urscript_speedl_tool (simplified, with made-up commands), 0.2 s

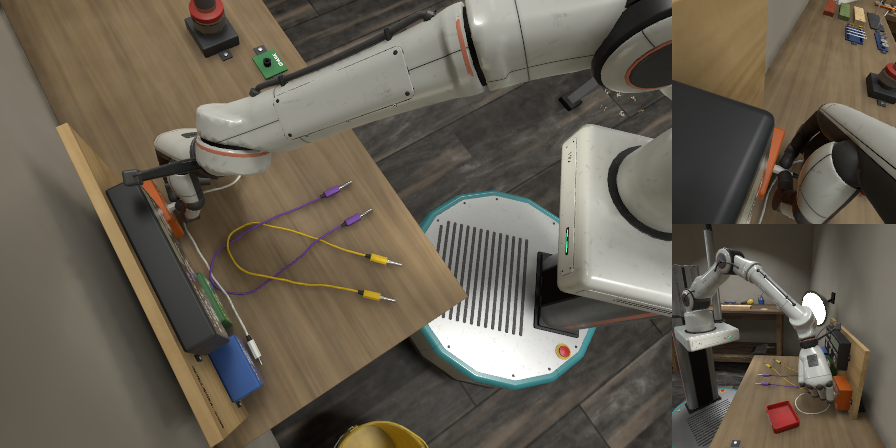R -211 705 270, -20 91 -36, -47 24 85, 0, tips 21 53 154, 26 78 157, 9 64 89, -14 61 79, -31 60 72. Base. Camera 745, 8 94 33, 100 -9 0

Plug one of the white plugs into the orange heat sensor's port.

speedl(in_tool([0.000, 0.000, 0.000, 0.00, 0.00, 0.00]), a=5)
rq_move(255)
set_thumb([-0.018, -0.083, 0.040])
set_index([-0.017, 0.085, 0.048])
set_middle([0.000, 0.000, 0.000])
set_ring([0.000, 0.000, 0.000])
set_little([0.000, 0.000, 0.000])
set_base([-0.002, -0.001, 0.00])
